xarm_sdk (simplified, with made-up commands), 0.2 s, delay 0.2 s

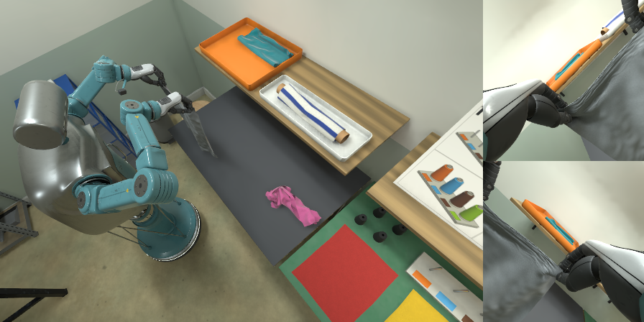R 493 -119 428, 38 4 -92, 92 9 38, 0, tips 15 47 121, 22 52 124, 4 52 123. L 492 113 419, 38 -4 -92, -92 8 -38, 0, tips 14 -43 124, 22 -54 126, 4 -48 125. Base. Camera 367 -798 1073, 21 47 -86, 79 -59 -13
right.set_servo_cartesian([493.0, -118.5, 428.0, 157.6, 0.0, 95.3])
right.set_gripper_position(0)
right.move_thumb(15.4, 46.6, 121.1)
right.move_index(22.3, 52.5, 124.1)
right.move_middle(3.9, 52.2, 123.0)
left.set_servo_cartesian([492.2, 113.4, 419.1, -157.6, -0.2, -95.2])
left.set_gripper_position(0)
left.move_thumb(13.9, -42.8, 124.5)
left.move_index(21.7, -53.6, 126.4)
left.move_middle(3.8, -47.6, 125.5)
base.move(0.0, 0.0, 0.0)

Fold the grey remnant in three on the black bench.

right.set_servo_cartesian([477.3, -119.3, 391.8, 157.5, 0.0, 95.3])
right.move_thumb(19.4, 70.9, 107.6)
right.move_index(19.0, 32.8, 114.0)
right.move_middle(4.6, 44.8, 119.1)
left.set_servo_cartesian([475.8, 113.5, 381.7, -157.8, -0.1, -95.2])
left.move_thumb(19.9, -78.9, 104.6)
left.move_index(18.8, -27.3, 113.1)
left.move_middle(5.2, -35.3, 118.2)
